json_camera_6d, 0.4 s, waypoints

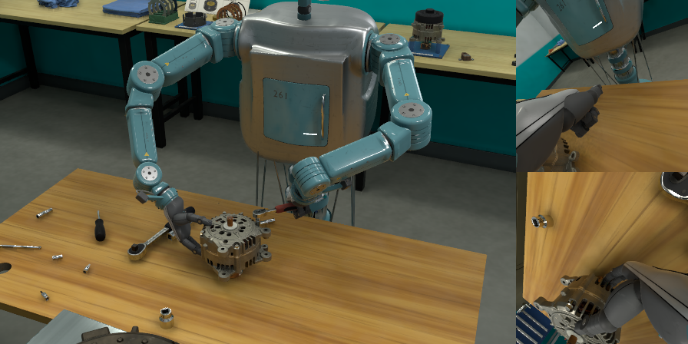R -120 160 1496, 87 23 -44, 0 88 47, 80, tips 24 0 125, 21 95 125, 3 95 125. L 118 136 1517, 16 87 47, 41 37 -83, 0, tips 55 -100 78, 24 -42 56, 5 -41 54. Base. Camera 958, -1 -87 -48
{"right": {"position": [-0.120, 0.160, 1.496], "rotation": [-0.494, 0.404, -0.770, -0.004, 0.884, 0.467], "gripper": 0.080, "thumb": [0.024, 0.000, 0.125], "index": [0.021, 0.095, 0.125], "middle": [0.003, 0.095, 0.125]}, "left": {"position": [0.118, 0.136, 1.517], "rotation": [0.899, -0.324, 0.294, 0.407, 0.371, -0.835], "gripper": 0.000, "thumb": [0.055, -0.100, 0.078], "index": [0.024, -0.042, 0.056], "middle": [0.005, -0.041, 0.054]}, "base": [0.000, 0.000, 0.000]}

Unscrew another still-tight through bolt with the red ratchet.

{"right": {"position": [-0.121, 0.160, 1.498], "rotation": [-0.493, 0.413, -0.766, -0.001, 0.880, 0.475], "gripper": 0.065, "thumb": [0.024, 0.054, 0.115], "index": [0.020, 0.057, 0.122], "middle": [0.004, 0.075, 0.124]}, "left": {"position": [0.119, 0.136, 1.518], "rotation": [0.894, -0.348, 0.284, 0.409, 0.372, -0.833], "gripper": 0.000, "thumb": [0.054, -0.100, 0.078], "index": [0.023, -0.048, 0.055], "middle": [0.005, -0.046, 0.052]}, "base": [0.000, 0.000, 0.000]}
